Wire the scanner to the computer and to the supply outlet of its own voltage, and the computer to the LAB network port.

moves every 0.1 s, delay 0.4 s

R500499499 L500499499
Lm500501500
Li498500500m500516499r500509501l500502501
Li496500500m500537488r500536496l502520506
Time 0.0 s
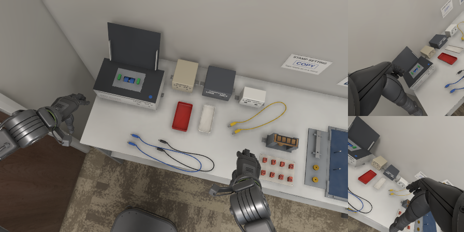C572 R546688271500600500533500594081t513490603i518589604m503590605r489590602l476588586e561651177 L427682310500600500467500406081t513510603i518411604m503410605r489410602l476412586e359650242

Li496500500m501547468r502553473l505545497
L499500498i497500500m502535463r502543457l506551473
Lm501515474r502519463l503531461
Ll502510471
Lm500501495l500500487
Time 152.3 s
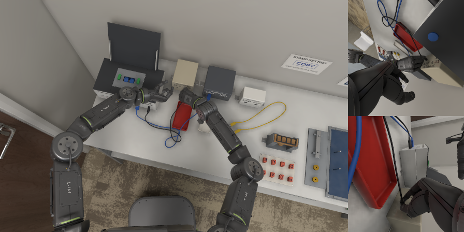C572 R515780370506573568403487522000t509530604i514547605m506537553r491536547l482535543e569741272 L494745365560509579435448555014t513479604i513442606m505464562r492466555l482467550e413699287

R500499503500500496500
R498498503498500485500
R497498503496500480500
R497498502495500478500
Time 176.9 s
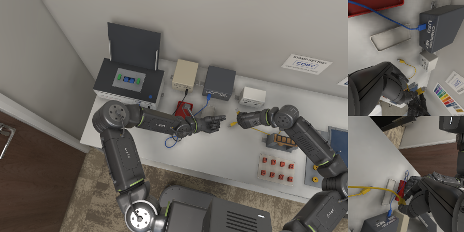C572 R571749332479575563413515452004t513528604i513550605m505538553r492536547l482535543e641715257 L552753330594475523475403498014t513479604i512443606m506463562r491466556l482467550e446700310

R509526508496522507500
R509527510495522507500t502516495i503485494 L502499498499500499500
R510527513495522507500t502518494i502483493
R510530517496521507500t502520493i502481492
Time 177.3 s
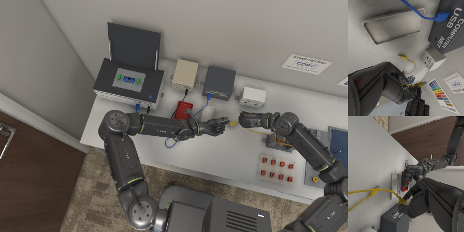C572 R576759335489578562403504477004t513528604i513550605m505538553r492536547l482535543e643719253 L559758331589463528460409510014t513479604i512443606m506463562r491466556l482467550e448715309

R511531521497519506500
R510528523498513504500
R509522523499507502500t503519493 L500499499
R505513516
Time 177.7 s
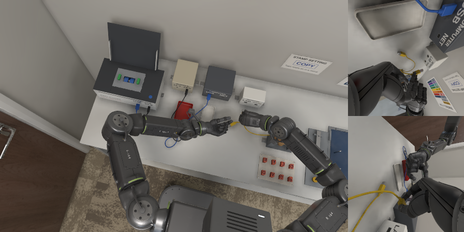C572 R580769339499581558400495504003t513528604i514550605m505538553r492536547l482535543e642723252 L560758331588462529458410511014t513479604i512443606m506463562r491466556l482467550e449715309

R502505508
hold
hold
hold
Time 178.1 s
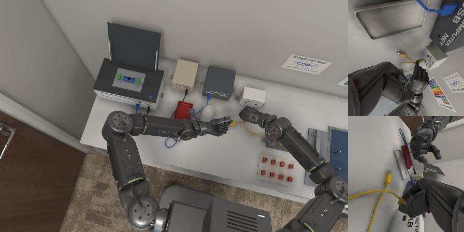C572 R583778346503583556402490519003t513528604i514550605m505538553r492536547l482535543e639727255 L560758331588462529458410511014t513479604i512443606m506463562r491466556l482467550e449715309

hold
hold
hold
L501499498
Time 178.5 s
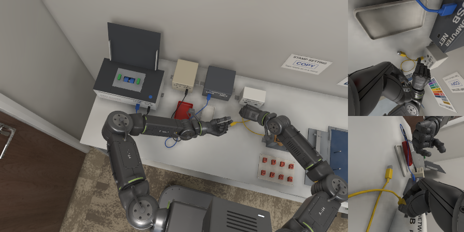C572 R584779348503583556402490519003t513528604i514550605m505538553r492536547l482535543e637728256 L560758331588462528458410511014t513479604i512443606m506463562r491466556l482467550e449715309

hold
hold
hold
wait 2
Rt504519493
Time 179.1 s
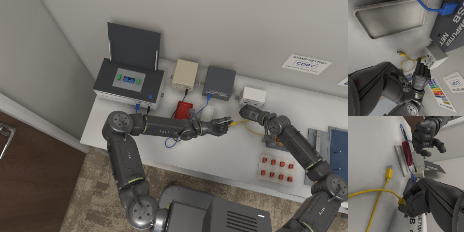C572 R584779348503583556402490519003t513528604i514550605m505538553r492536547l482535543e637728256 L560758331588462528458410511014t513479604i512443606m506463562r491466556l482467550e449715309

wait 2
R499500501499501497500
R500499504498502495500
R500499506498503495500e495492511
R501498507e496494508
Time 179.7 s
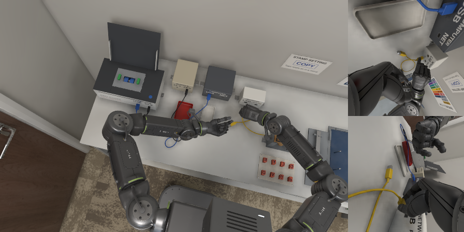C572 R584779348503583556402490519003t514528604i514550605m505538553r492536547l482535543e637728256 L560758331588462528458410511014t513479604i512443606m506463562r491466556l482467550e449715309

R500499505
R501499504
R501499504
R501499505
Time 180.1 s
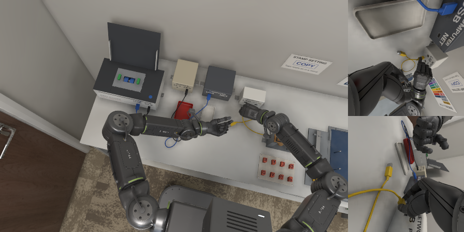C572 R584779350509584554403496522003t514528604i514550605m505538553r492536547l482535543e636726259 L560758331588462529458410511014t513479604i512443606m506463562r491466556l482467550e449715309

hold
hold
R500499500
hold
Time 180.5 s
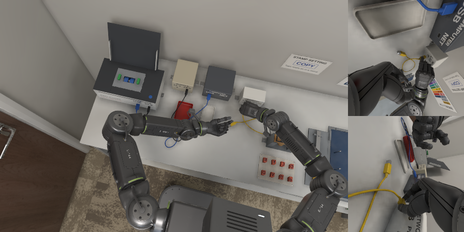C572 R585779352509584554403496522003t514528604i514550605m505538553r492536547l482535543e636726260 L560758331588462529458410511014t513479604i512443606m506463562r491466556l482467550e449715309

L500500499
hold
hold
R501499501t503522491i503478490
R502499502t503524490i503477489
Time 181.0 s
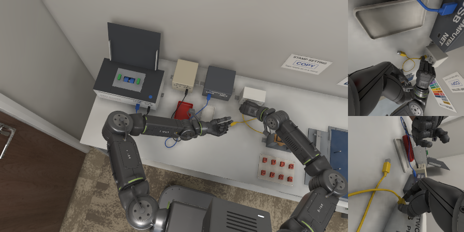C572 R585779353509584554403496522003t515528604i514550605m505538553r492536547l482535543e635726260 L560758331588462529458410511014t513479604i512443606m506463562r491466556l482467550e449715309

R502499505t503524489i504476488
R503499506
R503499506
R503499505
R503498505
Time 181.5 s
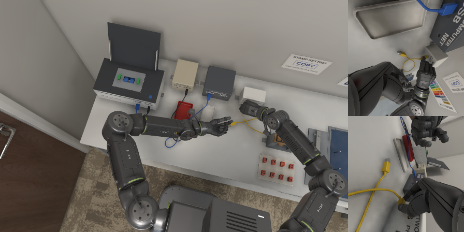C572 R585779353509584554403496522003t515529604i514550605m505538553r492536547l482535543e635726261 L560758331588462529458410511014t513479604i512443606m506463562r491466556l482467550e449715309

R503497504
R503497504
hold
R502500504t500523490
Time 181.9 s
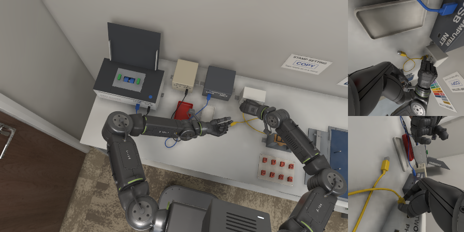C572 R585779354509584554403496522002t516529604i513550605m505538553r492536547l482535543e634726262 L560758331588462528458410511014t513479604i512443606m506463562r491466556l482467550e449715309

R502503504
hold
hold
R502499503
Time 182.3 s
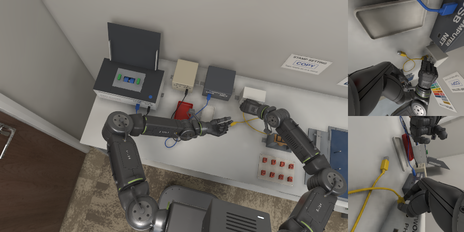C572 R585778354509584554402496522002t516529604i513550605m505538553r492536547l482535543e634726262 L560758331588462528458410511014t513479604i512443606m506463562r491466556l482467550e449715309

R502496504
hold
R503497503t499523490
R503500503
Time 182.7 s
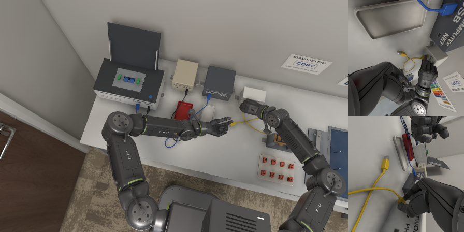C572 R585779355509584554403496522002t516529604i513550605m505538553r492536547l482535543e633727262 L560758331588462528458410511014t513479604i512443606m506463562r491466556l482467550e449715309

R503502503
R502502504
Rt498522490
R502499504
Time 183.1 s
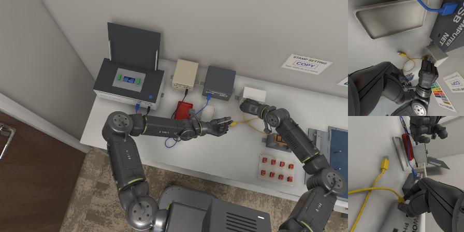C572 R585779355509584554402496522002t516529604i513550605m505538553r492536547l482535543e633726262 L560758331588462528458410511014t513479604i512443606m506463562r491466556l482467550e449715309

R502498504
hold
hold
R502499503
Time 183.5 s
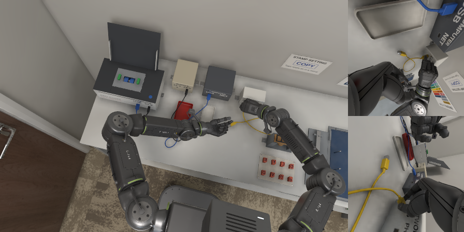C572 R585779355509584554403496522002t515529604i513550605m505538553r492536547l482535543e633727262 L560758331588462528458410511014t513479604i512443606m506463562r491466556l482467550e449715309

hold
hold
R502500503
R502500504
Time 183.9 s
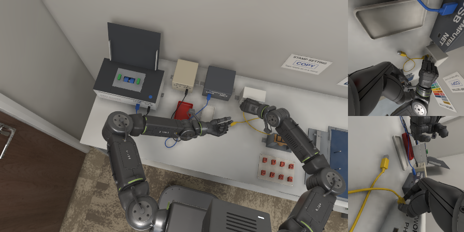C572 R586779355509584554403496522003t515529604i513550605m505538553r492536547l482535543e633727262 L560758331588462528458410511014t513479604i512443606m506463562r491466556l482467550e449715309

hold
R503499504
R502499504t498523490i505475487
hold
R501500504
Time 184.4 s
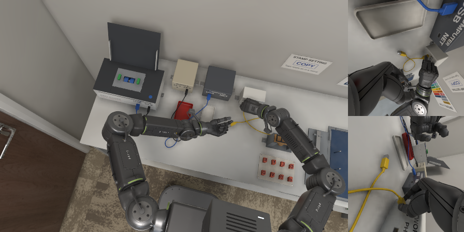C572 R586779355509584554403496522003t515529604i513550605m505538553r492536547l482535543e633727262 L560758331588462528458410511014t513479604i512443606m506463562r491466556l482467550e449715309

R502501504
R502500504
hold
hold
R501500501
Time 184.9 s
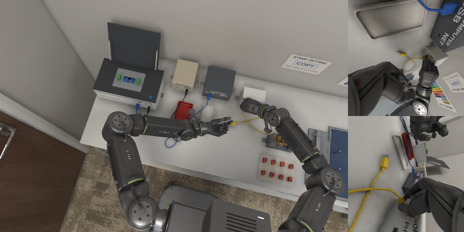C572 R586779356509584554403496522003t515529604i514550605m505538553r492536547l482535543e633727262 L560758331588462528458410511014t513479604i512443606m506463562r491466556l482467550e449715309

R500499498
R500500497
R500499497
hold
R500499498t499518493i504481491
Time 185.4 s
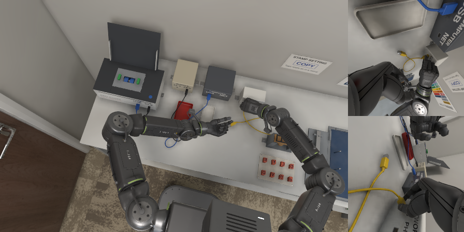C572 R586779355509584554403496522003t515529604i514550605m505538553r492536547l482535543e633727262 L560758331588462528458410511014t513479604i512443606m506463562r491466556l482467550e449715309

Rt500506498i501493498
Rt500499500i501500500
Rt500499500i500501500
Rt500498500i500501500
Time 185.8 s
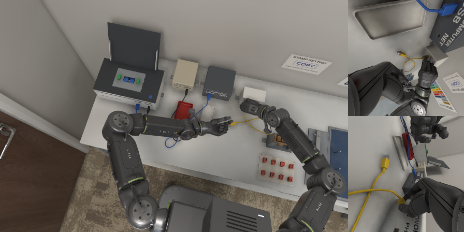C572 R586779355509584554403496522003t513529604i513550605m505538553r492536547l482535543e634727261 L560758331588462529458410511014t513479604i512443606m506463562r491466556l482467550e449715309

Rt500498500i500501500
Rt500496500i500503500
Ri500503499
Rm500500501r500500501l500500501
Rt500498500i500501500m500499504l500499503
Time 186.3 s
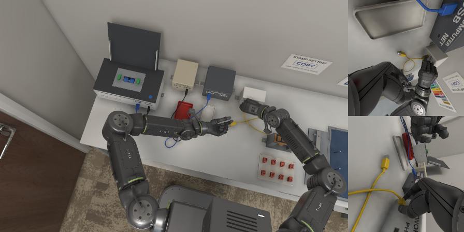C572 R586779355509584554403496522007t513526604i513553605m505538553r492536547l482535543e634727261 L560758331588462529458410511014t513479604i512443606m506463562r491466556l482467550e449715309

Rm500498506r500498505
R499496498i500501501m500499506r500499503l501498504
R499493496m500500504r500497504l500500503
R498488493m500501503r500498503
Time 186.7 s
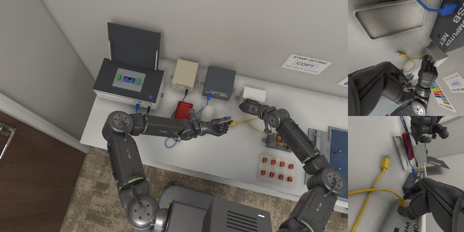C572 R586779355509584554403496522011t513523604i513556605m505538553r492536547l482535543e634727261 L560758331588462529458410511014t513479604i512443606m506463562r491466556l482467550e449715309

R498485489m500500502l500500501
R498484489m500500502r500501503l501499502e508489496
R498486490
Rr500501501
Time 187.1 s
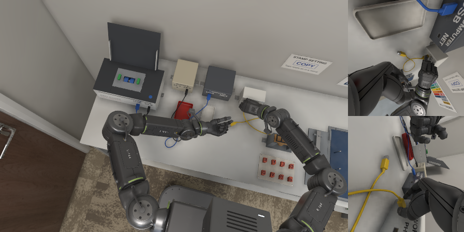C572 R586778354509583554403496522012t513522604i513557606m505536560r492533552l482534547e635726261 L560758331588462529458410511014t513479604i512443606m506463562r491466556l482467550e449715309

R499496496
hold
hold
R499499499
